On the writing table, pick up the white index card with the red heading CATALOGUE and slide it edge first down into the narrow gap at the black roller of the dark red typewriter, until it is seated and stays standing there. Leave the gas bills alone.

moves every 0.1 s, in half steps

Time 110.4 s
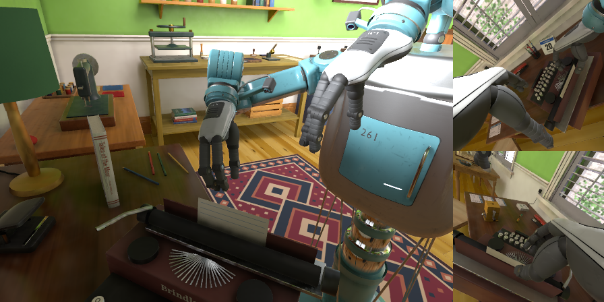C526 R499558351523594475455487412037t515521624i521573626m504573625e504551447 L537531339500600500580500560096t515512623i521394624m504394625e608498303

R495458553
R497468539
R499484522
hold
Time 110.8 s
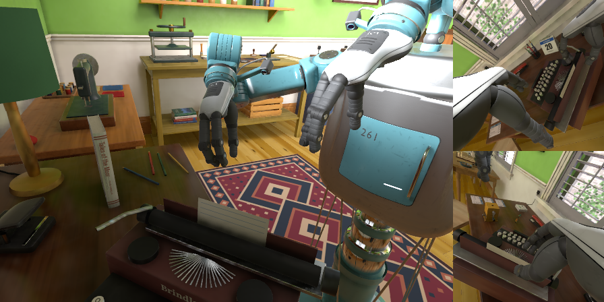C526 R499552358523594475455487412037t515521624i521573626m504573625e503548454 L537531339500600500580500560096t515512623i521394624m504394625e608498303

hold
hold
hold
hold
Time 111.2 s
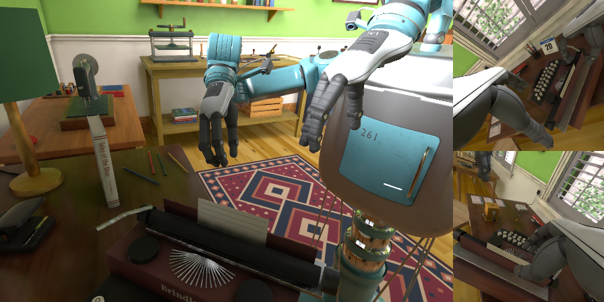C526 R499552358523594475455487412037t515521624i521573626m504573625e503548454 L537531339500600500580500560096t515512623i521394624m504394625e608498303

hold
hold
hold
hold
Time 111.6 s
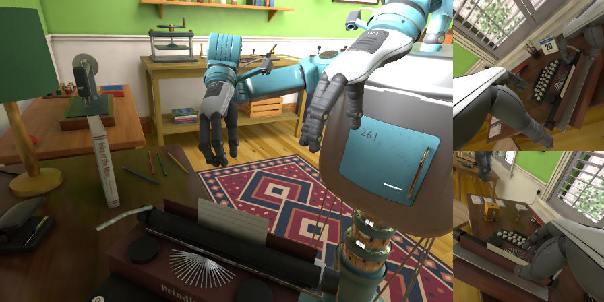C526 R499552358523594475455488412037t515521624i521573626m504573625e503548454 L537531339500600500580500560096t515512623i521394624m504394625e608498303

done
